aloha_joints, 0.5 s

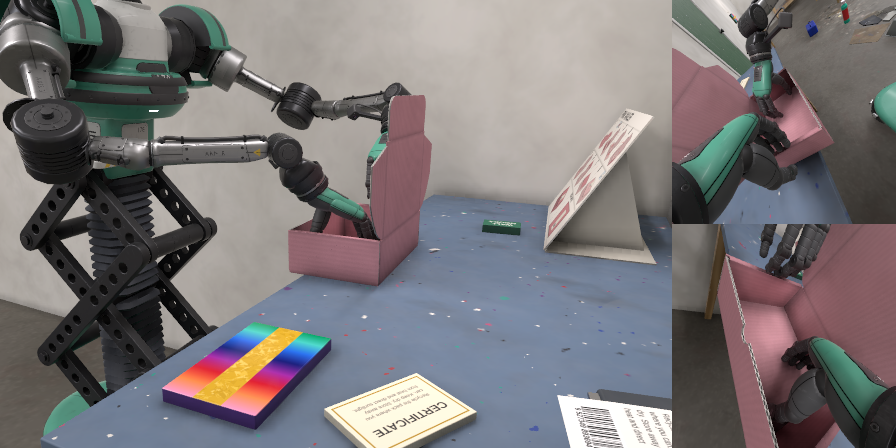R joints 51 35 -57 86 56 -52 -5, 559 -89 797, 2 0 -100, 72 70 1, 70, tips 14 4 124, 20 88 126, 3 89 125, -12 89 122, -27 92 108. L joints 61 27 -48 67 86 -78 -63, 564 105 869, 1 -3 -100, -5 100 -3, 29, tips 15 -24 125, 21 -67 125, 4 -69 125, -12 -69 121, -28 -71 109. Torso joints 258. Base. Camera 890 -914 1089, -37 89 -25, 92 38 1
[1.061, 0.480, -0.840, 1.174, 1.505, -1.365, -1.104, 0.30, 0.015, -0.024, 0.125, 0.021, -0.067, 0.125, 0.004, -0.069, 0.125, -0.012, -0.069, 0.121, -0.028, -0.071, 0.109, 0.886, 0.604, -1.001, 1.497, 0.977, -0.910, -0.081, 0.73, 0.014, 0.004, 0.124, 0.020, 0.088, 0.126, 0.003, 0.089, 0.125, -0.012, 0.089, 0.122, -0.027, 0.092, 0.108, 0.258, 0.000, 0.000, 0.000]

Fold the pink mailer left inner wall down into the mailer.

[1.062, 0.561, -0.827, 1.358, 1.457, -1.359, -0.865, 0.33, 0.015, -0.025, 0.125, 0.021, -0.070, 0.126, 0.004, -0.071, 0.126, -0.012, -0.070, 0.121, -0.028, -0.071, 0.109, 0.881, 0.610, -1.001, 1.509, 0.975, -0.917, -0.073, 0.71, 0.015, 0.006, 0.124, 0.021, 0.089, 0.126, 0.004, 0.089, 0.126, -0.012, 0.090, 0.122, -0.027, 0.091, 0.108, 0.258, 0.000, 0.000, 0.000]
